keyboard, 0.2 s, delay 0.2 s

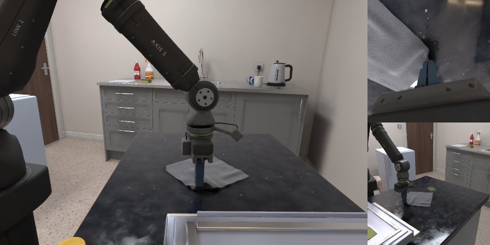R 45 300 520, 1 100 -3, 6 -3 -100, 2. Camera 329, 0 27 96, 100 -2 0

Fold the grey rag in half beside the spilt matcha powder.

> d1 r14 w28 k2 q14 l1 x1
